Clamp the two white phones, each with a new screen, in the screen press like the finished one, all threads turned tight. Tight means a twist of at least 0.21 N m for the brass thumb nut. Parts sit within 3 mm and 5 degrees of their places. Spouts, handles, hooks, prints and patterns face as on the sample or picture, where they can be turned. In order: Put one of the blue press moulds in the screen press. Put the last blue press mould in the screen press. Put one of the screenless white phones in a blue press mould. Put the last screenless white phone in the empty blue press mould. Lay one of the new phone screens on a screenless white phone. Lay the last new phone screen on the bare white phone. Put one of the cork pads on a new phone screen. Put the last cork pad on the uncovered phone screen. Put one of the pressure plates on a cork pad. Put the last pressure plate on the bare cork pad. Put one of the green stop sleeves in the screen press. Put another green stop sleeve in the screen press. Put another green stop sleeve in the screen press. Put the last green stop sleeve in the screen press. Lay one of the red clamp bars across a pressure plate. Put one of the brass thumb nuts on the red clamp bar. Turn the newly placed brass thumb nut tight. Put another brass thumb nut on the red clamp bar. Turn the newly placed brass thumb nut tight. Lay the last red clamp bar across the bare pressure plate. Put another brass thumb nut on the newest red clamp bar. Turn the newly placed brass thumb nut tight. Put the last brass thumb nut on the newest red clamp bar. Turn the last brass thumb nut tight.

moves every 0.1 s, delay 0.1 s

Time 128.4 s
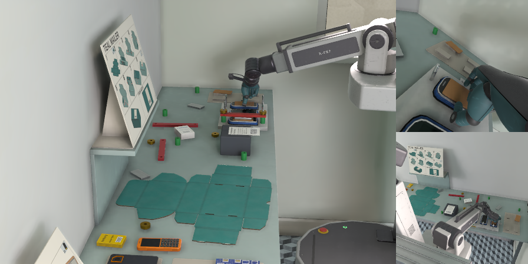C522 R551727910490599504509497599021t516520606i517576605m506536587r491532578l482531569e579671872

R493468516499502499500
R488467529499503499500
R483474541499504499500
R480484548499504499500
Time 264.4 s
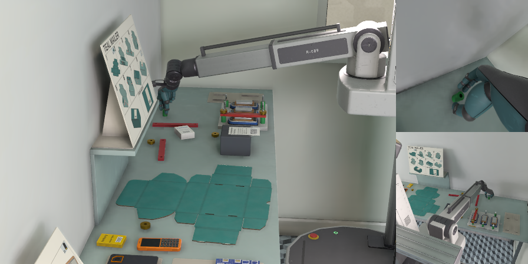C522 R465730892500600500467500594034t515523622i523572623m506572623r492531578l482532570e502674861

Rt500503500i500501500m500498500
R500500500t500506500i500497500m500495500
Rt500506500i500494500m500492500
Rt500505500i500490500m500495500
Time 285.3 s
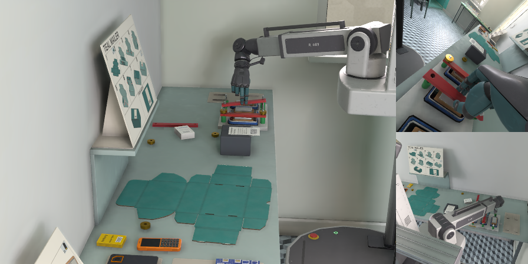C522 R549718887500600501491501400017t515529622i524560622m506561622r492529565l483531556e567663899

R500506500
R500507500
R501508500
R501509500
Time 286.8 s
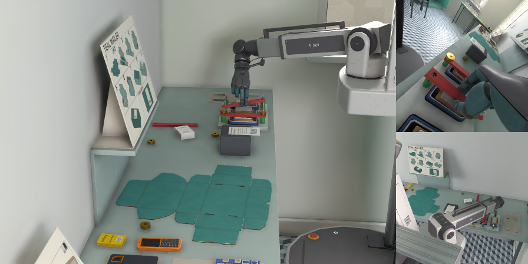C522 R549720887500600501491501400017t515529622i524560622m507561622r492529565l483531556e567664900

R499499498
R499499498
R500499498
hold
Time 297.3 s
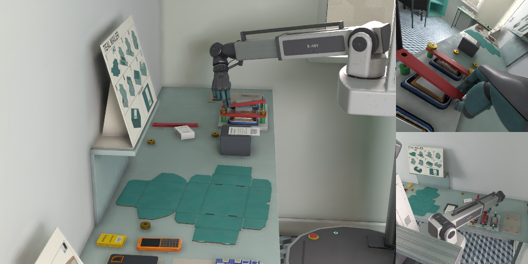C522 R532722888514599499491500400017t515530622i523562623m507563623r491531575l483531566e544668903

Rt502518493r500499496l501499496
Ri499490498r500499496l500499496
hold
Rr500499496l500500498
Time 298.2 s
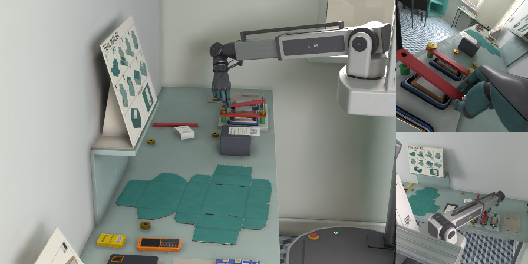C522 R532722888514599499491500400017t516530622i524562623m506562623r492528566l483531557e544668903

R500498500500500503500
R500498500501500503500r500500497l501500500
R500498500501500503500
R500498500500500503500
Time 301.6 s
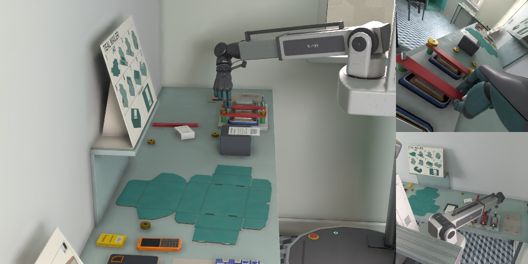C522 R532723888505600499490500401017t516530622i524562623m507562623r492529564l483531556e548668903

Rm500501500r500500499l499500500
Rt500500499i499501500r500500499l500500501
Rt500499500i500501500m500501500l500500501
Rt500496500i500506500m500505500r500500501
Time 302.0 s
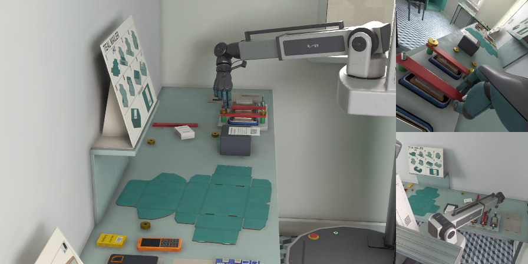C522 R532723888505600499490500401021t516527622i524563623m507564623r492529564l483531556e548668903

Rt500495500i500507500m500506500r499501507l500499505
R500500500t500497500i500506500r499501506l500500509
Rt499500500
Rr500501503l500502508
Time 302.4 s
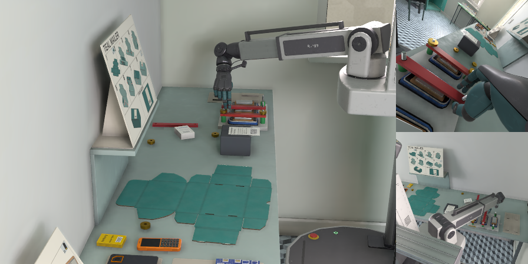C522 R532723888505600499490500401031t515523622i524570624m507569623r492530570l483530562e548668903

R499500500r500501503
Rt500501500r500501503l500501505
Rr499501503
Rr500501503
Rr500500502l500501502
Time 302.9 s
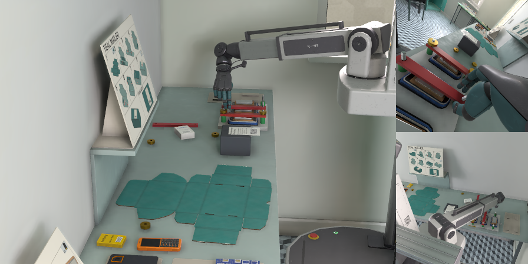C522 R532723888505600499490500401030t515525622i524571623m507570623r491531576l482531568e548668903

Rl500501502
R500496500
R500489500
R499479500
R499470500
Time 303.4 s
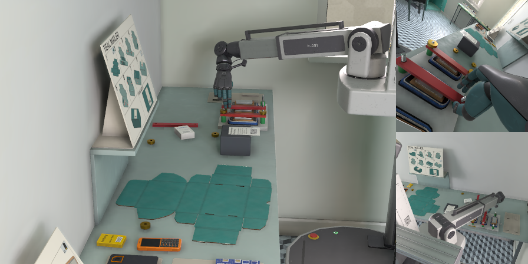C522 R532720888506600499490500401030t515525622i524571623m507570623r492531578l482532570e548664902

R499469500
R499475500
R500485500
hold
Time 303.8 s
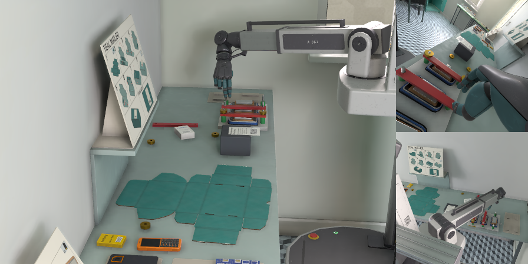C522 R532708888505600499490500401030t515525622i524571623m507570623r492531578l482532570e549655902

R499499501
hold
hold
B500503500
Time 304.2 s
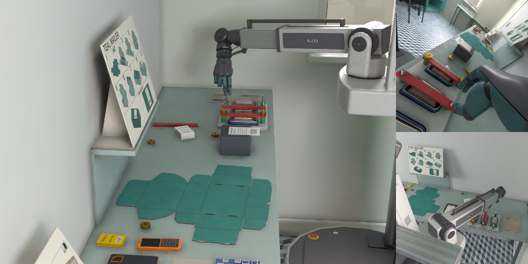C522 R532707888505600499490500401030t515525622i524571623m507570623r492531578l482532570e548655902

B499511500
B498522500
B497534500
B496544500
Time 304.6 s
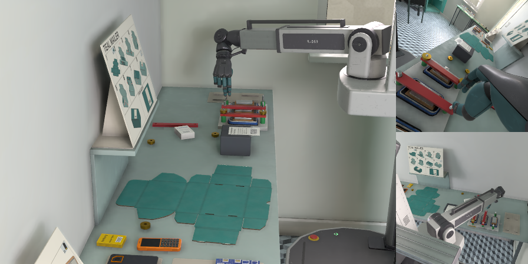C522 R532707885505600499490499401030t515525622i524571623m507570623r492531578l482532570e548655898

B496552500
R500500499 B495557500
B495560500
B495561500
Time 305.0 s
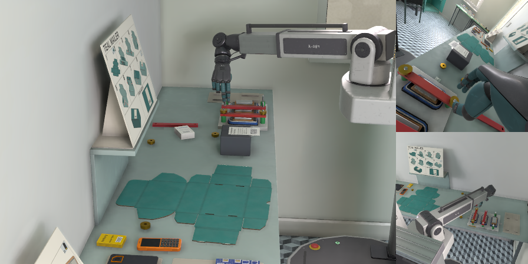C522 R530707863505600499490500401030t515525622i524571623m507570623r492531578l482532570e546655877

B495558500
B495553500
B496546500
B497537500
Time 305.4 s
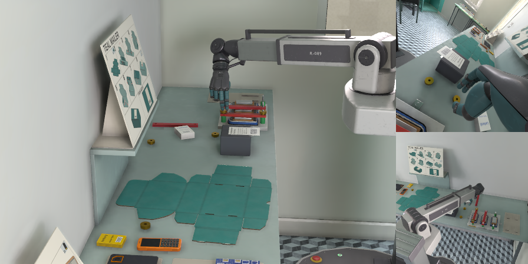C522 R527707839506600499490500401030t515525622i524571623m507570623r492531578l482532570e544655853

B498526500
B499514500
hold
hold
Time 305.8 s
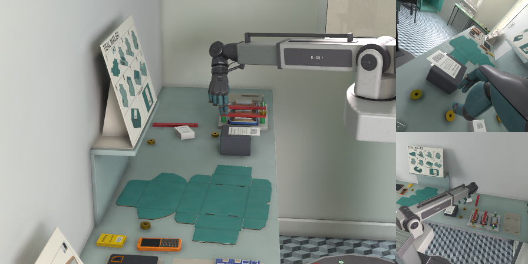C522 R526707827505600500490500401030t515525622i524571623m507570623r492531578l482532570e543655842

hold
hold
hold
hold
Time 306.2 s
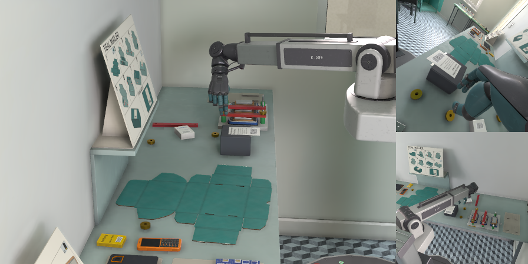C522 R526707827505600499490500401030t515525622i524571623m507570623r492531578l482532570e543655842

R501500500i500499500
R507499501500501500500t500497500i500503500m500504500
R515498501500504501500t500494500i500506500m500506500
R526499502500507501500
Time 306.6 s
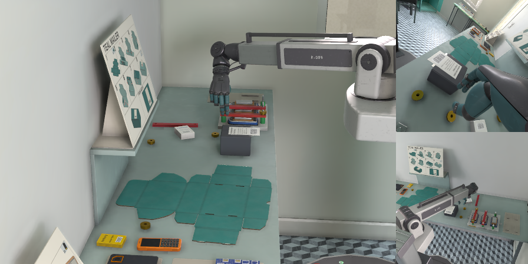C522 R528707828505600499489500401033t515524622i524572623m507572623r492531578l482532570e544655841

R535502502500511501500i500503500
R540511503501514502500
R539520503501515502500
R529529502501514502500
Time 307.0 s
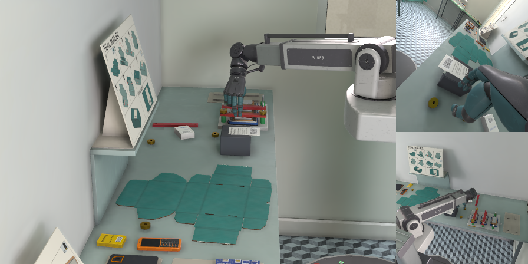C522 R545711828502600499470500405042t515519622i524576623m507576623r492531578l482532570e567657840

R517533501501512502500
R507528501501508501500
R502519500500505500500
R500510500
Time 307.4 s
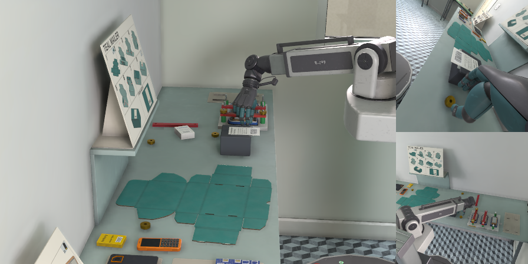C522 R550722829500600500458500409042t515519622i524576623m507576623r492531578l482532570e575665839

hold
hold
hold
R499506501501500500500
R499513502
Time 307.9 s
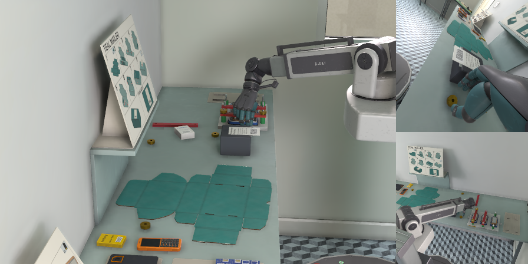C522 R550723829500600500457500410042t515519622i524576623m507576623r492531578l482532570e575667839

R499518502
R499519501
R499515501
R500510500
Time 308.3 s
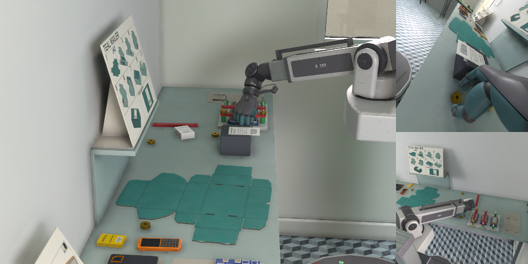C522 R550730829500600500457500410042t515519622i524576623m507576623r492531578l482532570e575672839

R500505500
hold
hold
Rt500505500i500494500m500496500
Rt500506500i500493500m500495500
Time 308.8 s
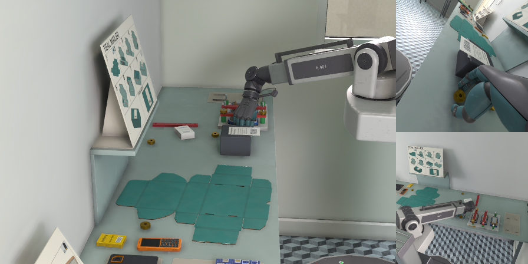C522 R550732829500600500457500410042t515519622i524576623m507576623r492531578l482532570e575675839

Rt500506500i500493500m500495500
Rt500505500i500493500m500495500
Rt500504500i500493500m500495500
Rt500504500i500493499m500495500
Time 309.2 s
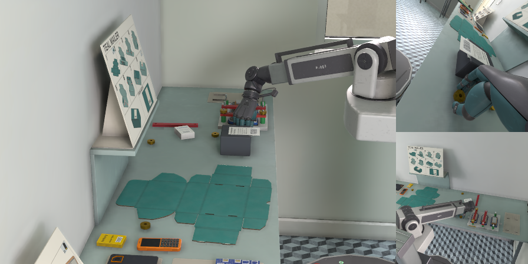C522 R550732829500600500457500410027t515526622i524567623m507569623r492531578l482532570e575675839

Rt500505500i500493499m500495500
Rt500504499i499497500m500499500
Rt501511496i499495499m499496498r500499497l501500498
Rt502518493i498492498m499493496r500499496l502499496
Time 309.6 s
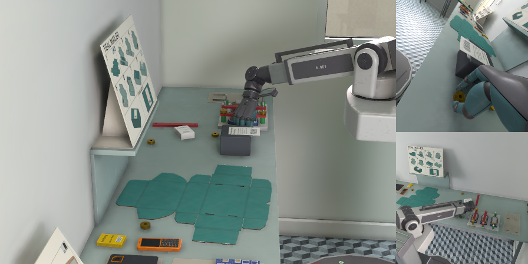C522 R550732829500600500457500410023t515527623i524563623m507567623r492531578l482532570e575674839

Rt502519493i498491498m499491496r500499496
Ri498490497m500490496r500499496l502499496
Rm500490497r500499496l501499496
Rr500499496
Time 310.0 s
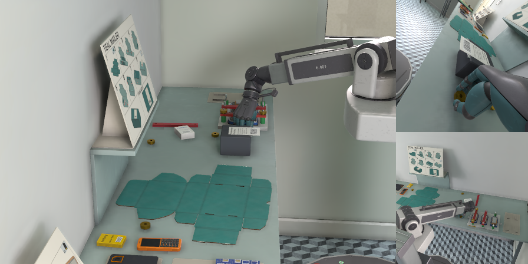C522 R550732829500600500457500410020t515529621i524563623m506566622r492530574l483531565e575675839

Ri499490498r500499496l501499496
R499495500r500499496l501500496
R499486500
R500474502500505500500r500499496
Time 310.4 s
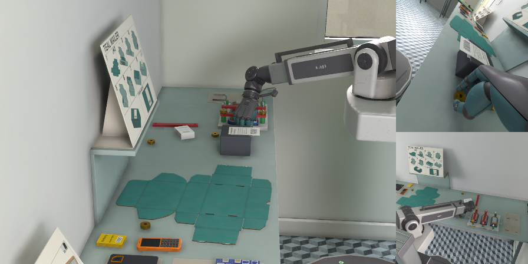C522 R550732829500600500457500410020t515529621i524563623m506566623r492529570l484530561e575674839

R502461506500512500500r500499496l500500498
R505455516500519500500
R509458528500524500500
R512467540500528500500t501517494r500500497l500501499
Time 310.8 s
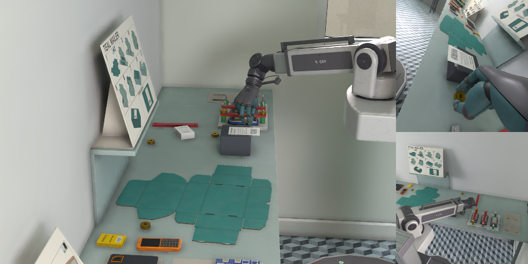C522 R551717832500600501444501417020t515529622i524562623m506566623r492528566l483530558e580662839

R515477548500530500500
R516486553500531500500
R517494555500532500500
R517499555501532500500
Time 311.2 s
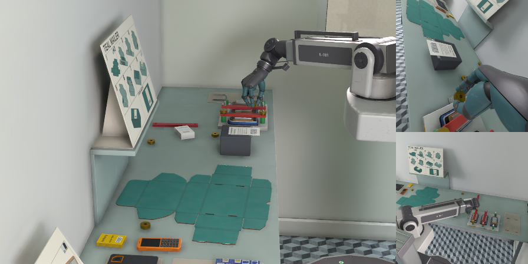C522 R558706853500600500412500452020t515529622i524561623m506566623r492528564l483531556e596653851

R517502555501531500500i498492498r499501498
R517505553501528500500
R516509551501525500500
R513512541501519499500
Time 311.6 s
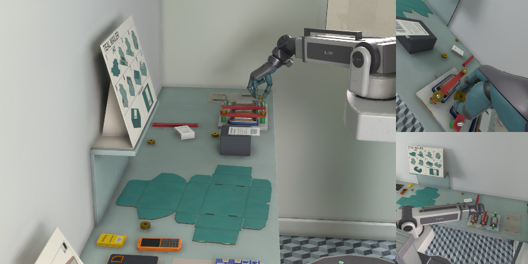C522 R565707873499600500401499488020t515529622i524561623m506566623r492528564l483531556e603654858

R507515526501513499500
R503513512501507500500
hold
hold
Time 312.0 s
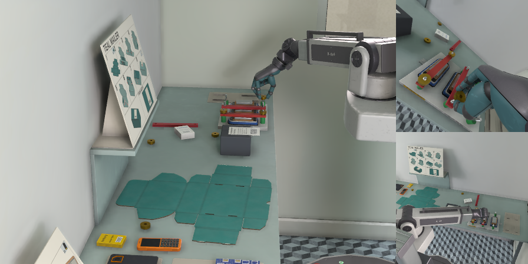C522 R569712885499600500400499509020t515529622i524562623m506566623r492529564l483531556e607658864

R499500500
hold
R498502500500500499500
R498504500
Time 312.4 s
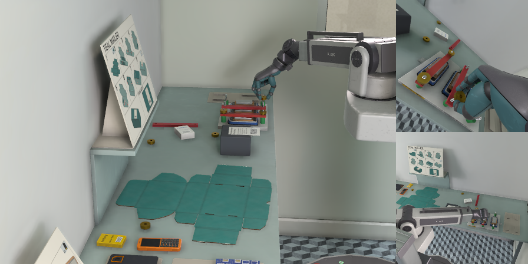C522 R569712885500600500400500509020t515529622i524562623m506566623r492529564l483531556e607658864

R498505500
R499506500
R499506500499500500500
R499506500
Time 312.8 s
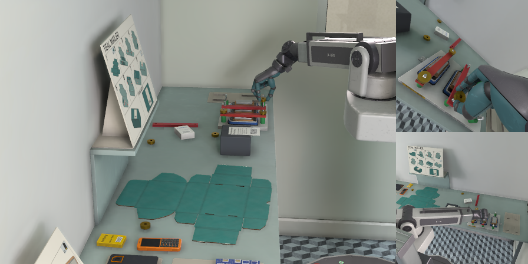C522 R569715885500600500400500509020t515529622i524562623m506566623r492529564l483531556e607660864

R499505500
R499506500
R499506500
R499506500
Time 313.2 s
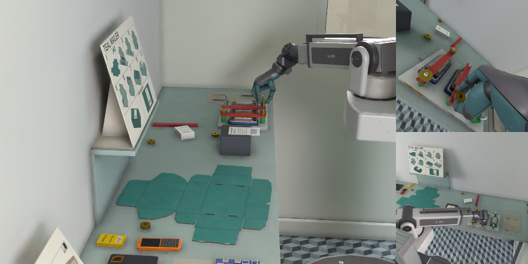C522 R569717885500600499400500509020t515528622i524561623m506566623r492529564l483531556e607662864

R499506500t501517495
R499505500t501508498i499496499m500496499r500500499
Rt500501500i500501500m500501500r500499500
R499500500t500500499r499500500
Rt500500499i500501500m500501500r500501500
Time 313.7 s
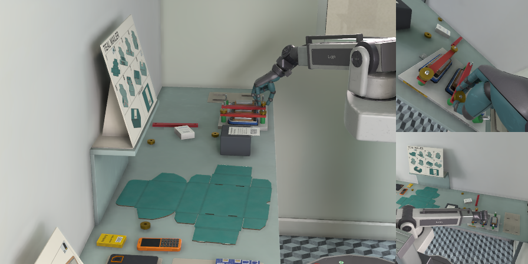C522 R569719885500600499400500509022t515527622i524562623m506566623r492528564l483531556e607663864

Rt500500499i500501500m500501500r500501500
Rt500499500i500502500m500502500r500500499
Rt500495500i500507500m500505500r500500501l500500501
Rt500491501i500512500m500509500r500500503l500500506
Ri500512500m500508500r500502510l500500510
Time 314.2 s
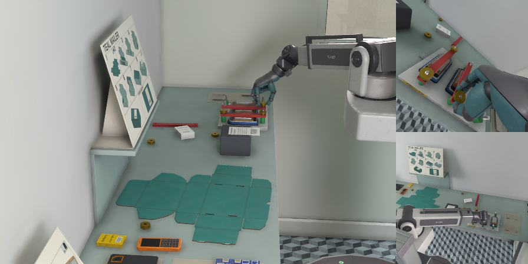C522 R569719885500600499400500509027t515525621i524565623m506569623r492529565l483531556e607663864

Rt500496500l500500506
Rl500501507
Rr499501503
Rr499501504l500501506
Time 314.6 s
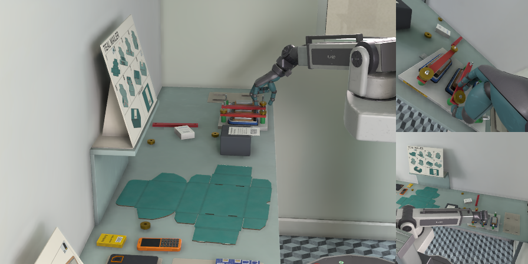C522 R569719885500600499400500509044t515518622i524577623m506577623r492530574l482531565e607663864

Rl500501502
Rl500501502
Rl500501502
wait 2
R493502502l500500501
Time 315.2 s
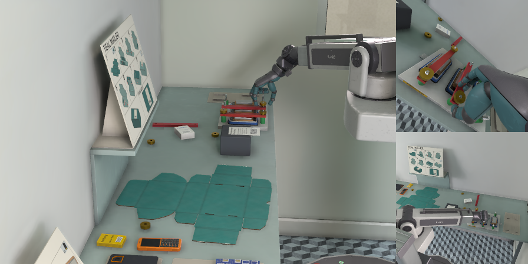C522 R569719885500600499400500509044t515518622i524577623m506577623r491531578l482532570e607663864

R488503503
R485502496
R484500487
R479500489t501504500
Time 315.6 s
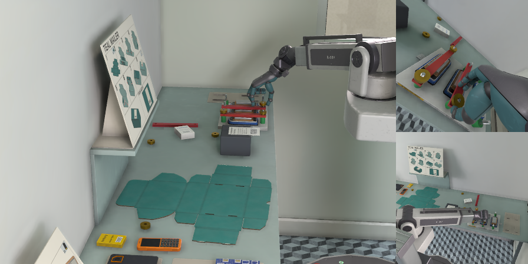C522 R566719885500600499400500509048t514514622i524577623m506577623r491532579l482532570e604664865

R475501499t501507499
R479501512t499509499
R488500520t496509499
R501500523t493506499
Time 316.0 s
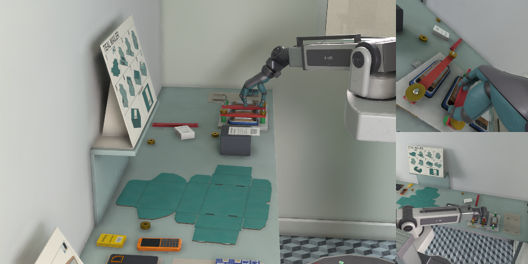C522 R557719884500600499400500509045t521517622i524577623m506577623r491532579l482532570e597664864

R512501520t493501500
R519501509t495498500
R521501497t497496500
R516500486t501496500
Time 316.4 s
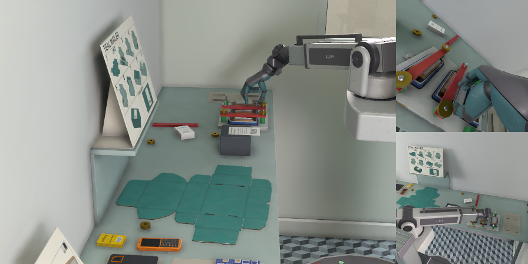C522 R561719891500600499400500509039t513523621i524577623m506577623r491532579l482532570e599664871

R507500479t504494501
R494500478t507496501
R483500482t509500501
R476500493t509504500
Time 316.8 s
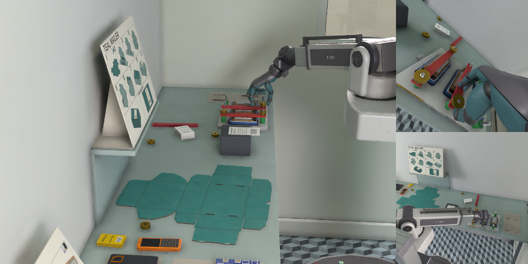C522 R565720884500600500400500508049t509513622i524577623m506577623r491532579l482532570e603664864

R475500505t504508499
R483500516t500509499
R493500522t496508499
R506501522t493505499
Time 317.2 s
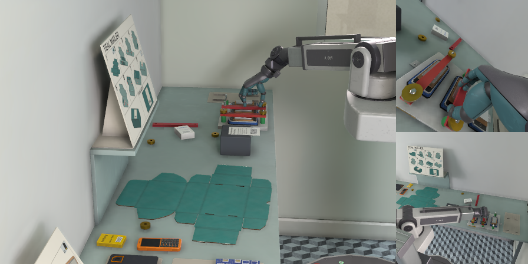C522 R557719885500600499400500509045t523517622i524577623m506577623r491532579l482532570e596664865

R516501516t491500500
R521501504t492495501
R520501492t495491501
R512501482t498489502
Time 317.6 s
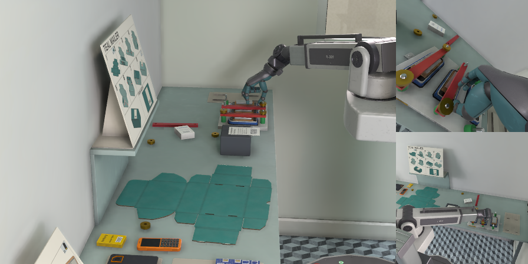C522 R563719890500600499400500509035t513527620i524577623m506577623r491532579l482532570e602664869

R502501477t502489502
R489500479t507493501
R479500487t509499501
R475500499t509504500
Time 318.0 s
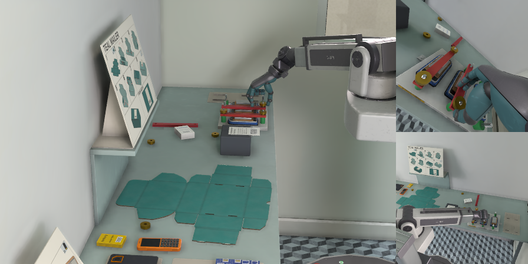C522 R565720883500600500400500509051t508511623i524577623m506577623r491532579l482532570e603664863

R477501511t503508499
R488500520t499509498
R499500524t494509498
R511501520t492504499
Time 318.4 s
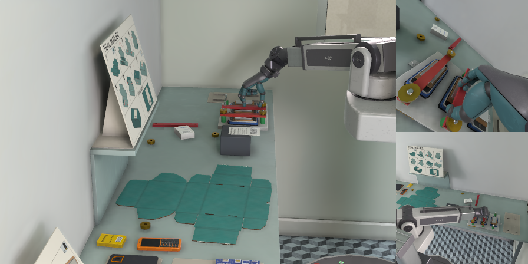C522 R557720886500600499400500509045t525517622i524577623m506577623r491532579l482532570e596664866

R519502511t490497500
R522502498t491493501
R518501487t494489502
R507500479t498488503
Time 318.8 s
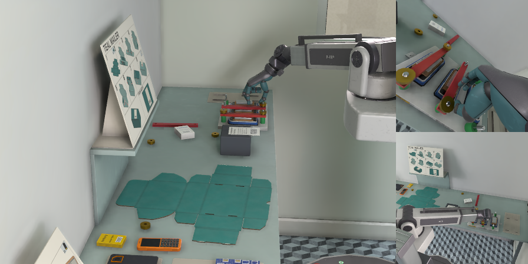C522 R563720890500600499400500509035t513527619i524577623m506577623r491532579l482532570e601665870

R495500477t504491502
R484500483t507496502
R476500492t510501501
R475500505t508507500
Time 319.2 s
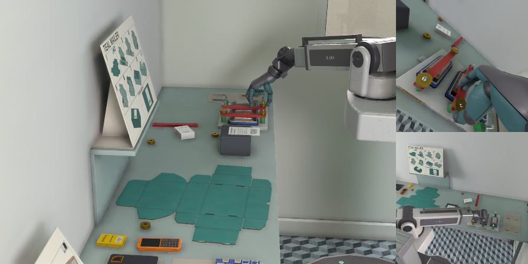C522 R563720882500600499400500509054t513508623i524577623m506577623r491532579l482532570e600664862

R481500516t502510498
R493500522t497511498
R505501523t493508498
R516501516t491502500
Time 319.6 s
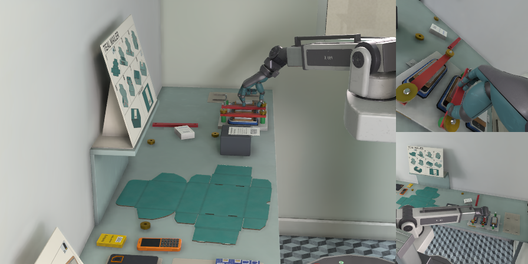C522 R557720888500600499400500509040t524522621i524577623m506577623r491532579l482532570e597664869

R522501506t490496501
R520501492t492491502
R515501483t496488502
R513500484t500488502
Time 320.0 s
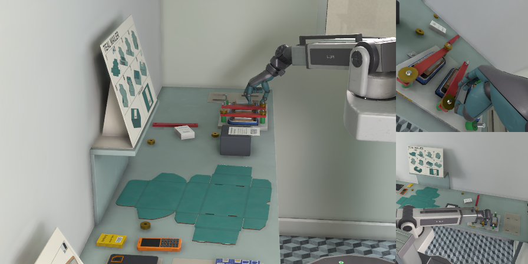C522 R564720890500600499400500509036t511526620i524577623m506577623r491532579l482532570e602664869

R512499489t506492501
R507499496t505498501
R502500499t504502500
hold
